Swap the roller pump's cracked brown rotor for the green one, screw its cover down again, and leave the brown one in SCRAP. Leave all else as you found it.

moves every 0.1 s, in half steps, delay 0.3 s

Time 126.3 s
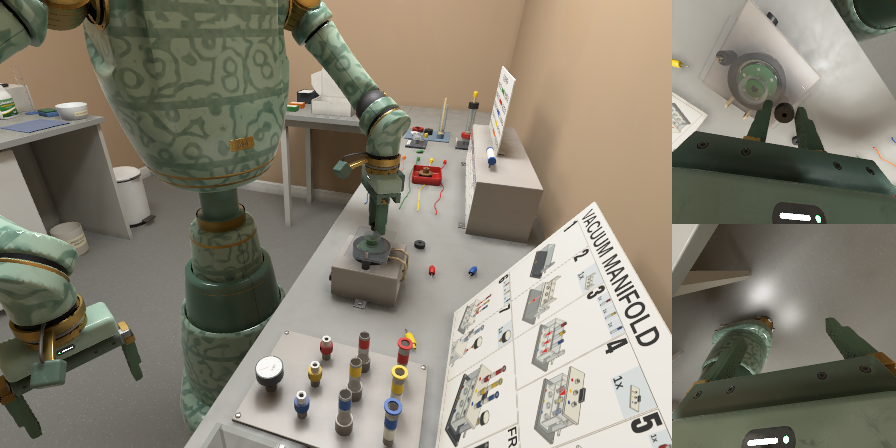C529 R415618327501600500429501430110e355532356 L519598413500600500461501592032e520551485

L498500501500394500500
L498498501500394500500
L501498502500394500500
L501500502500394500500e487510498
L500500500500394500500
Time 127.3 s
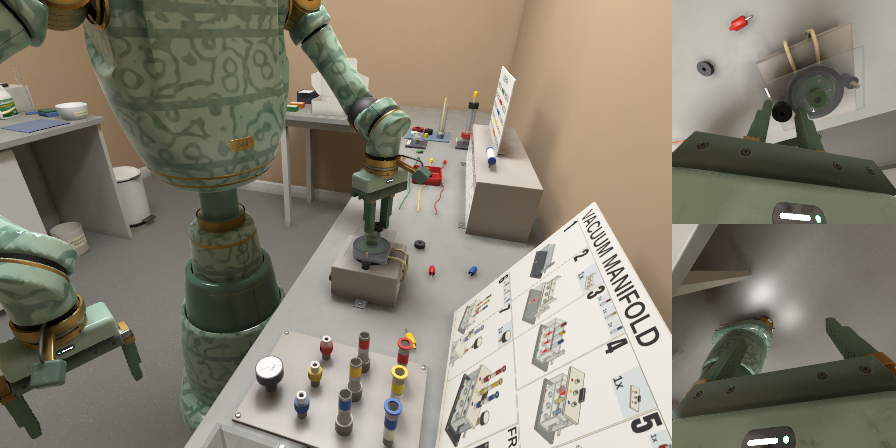C529 R415618327501600500429501430110e355532356 L519598413500600500435501424032e516555484

L496500498498590501500
L496500498498616501500
L496500498500618500500e510494501
L496500498501620502500
L496500498501620502500
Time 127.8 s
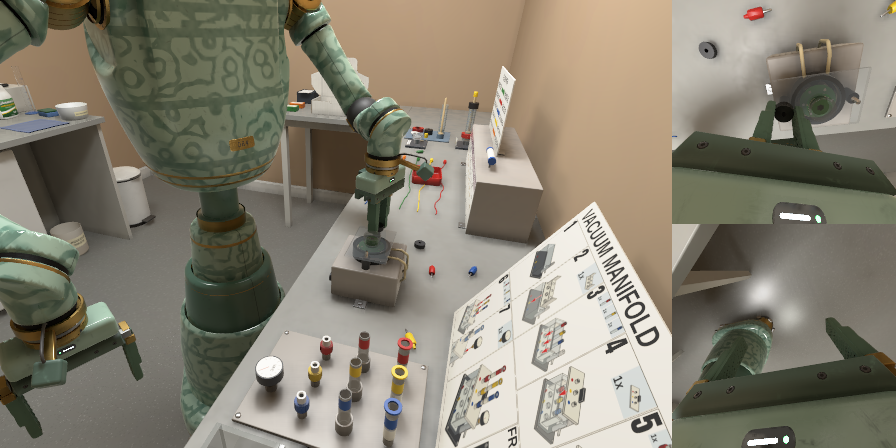C529 R415618328501600500429501430110e355532356 L519598413501600500421501438024e517554485

L496500498500620500500e508494502
L497500499500618500500
L497500499500618500500
L496500498501620502500e506496499
L496500498501618502500
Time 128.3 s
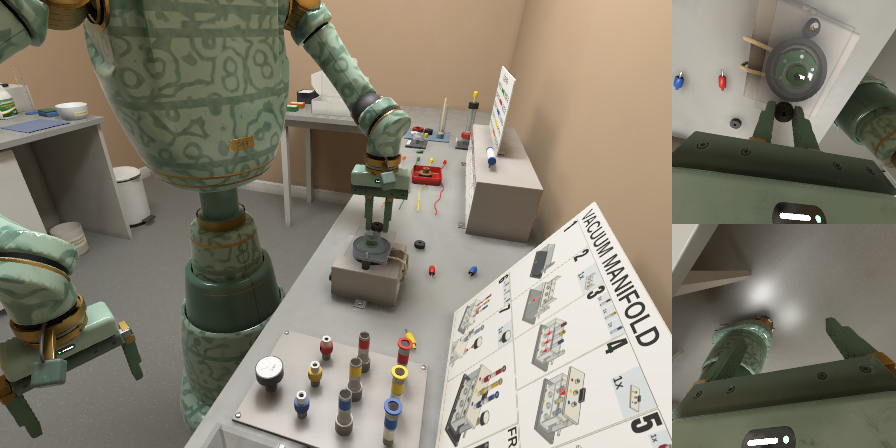C529 R415618328500600500429501430110e355532356 L519598413501600500410501544024e520552485

L496500498500618500500
L496500498500618500500
L496500498500618500500e503496498
L498500497500620500500
L498500497500616500500
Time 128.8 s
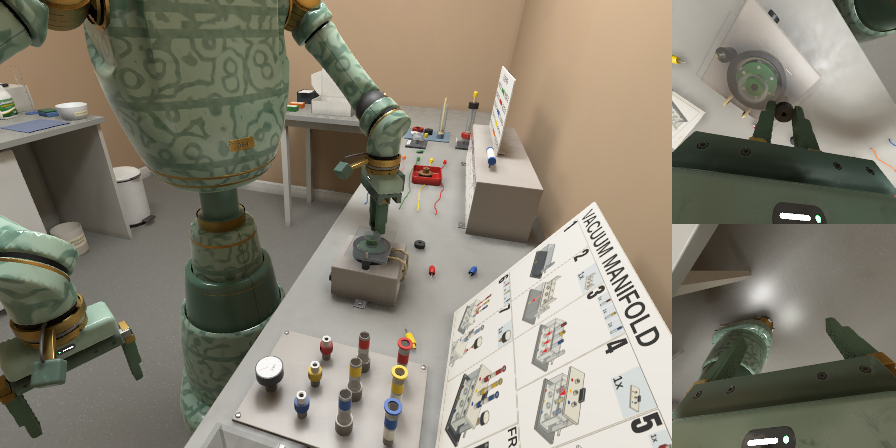C529 R415618328500600500429501430110e355532356 L519598413501600500500500600024e522550485

L498500497500602500500e503496498
L498500497500586500500
L498500497500568500500
L498500497500552500500
L498500497500538500500
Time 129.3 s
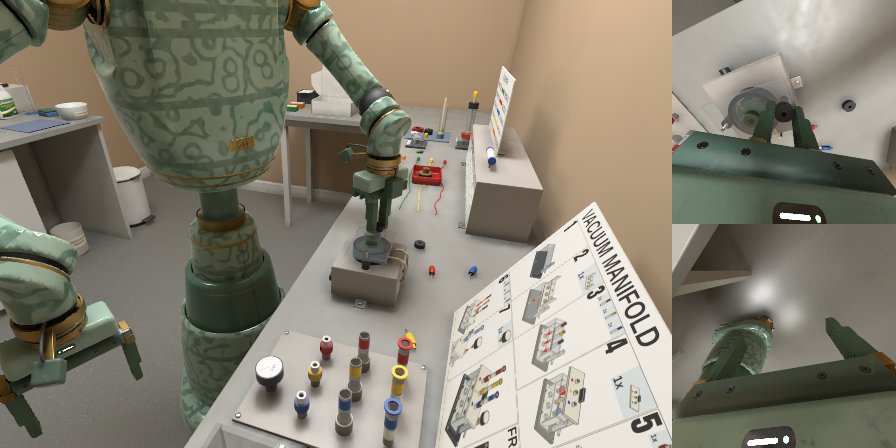C529 R415618328500600500429501430110e355532356 L519598413500600500590500544024e524549486

L498500497500528500500
L498500497500516500500
hold
hold
L500500500500500500500
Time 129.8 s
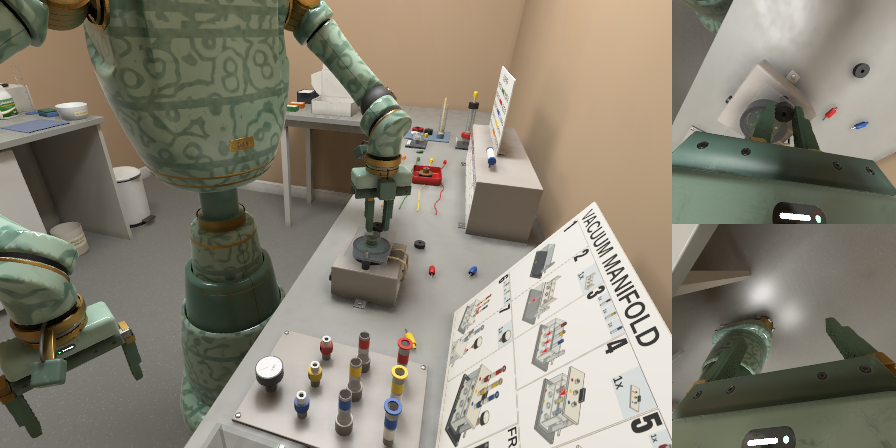C529 R415618328501600500429501430110e355532356 L519598413500600500599500516024e524548485

hold
hold
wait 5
L500500500500500500510
hold
hold
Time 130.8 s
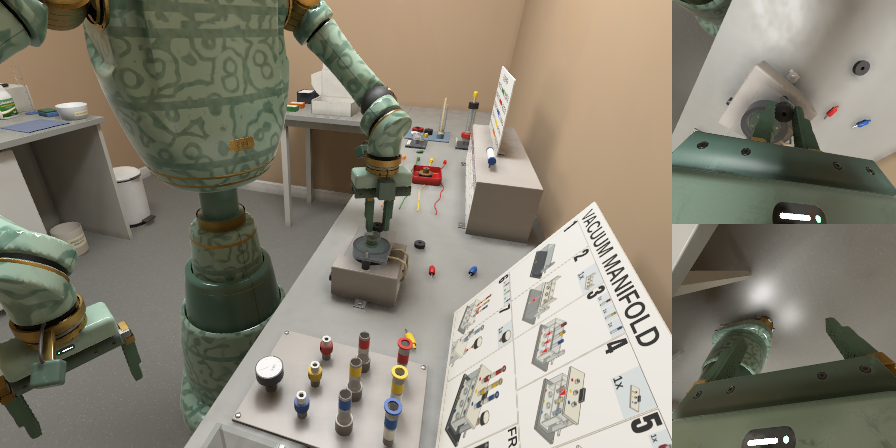C529 R415618327501600500429501430110e355532356 L519598413500600501599500515024e525548485

hold
L498494501
L497480499500504500500
L501468502498498501500
L516472511499476498500
L531484523500450500508
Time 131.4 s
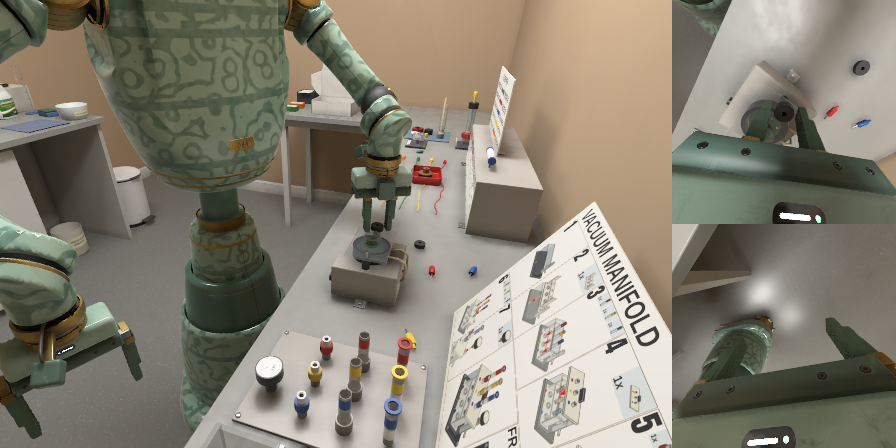C529 R415618327501600500429501430110e355532356 L519597413500600501599500515034e525547485

L542494535500422500500
L548500541500402500500e513494541
L551506541500394500500e509496541
L551508541500392500500e508494540
L548514541500392500500
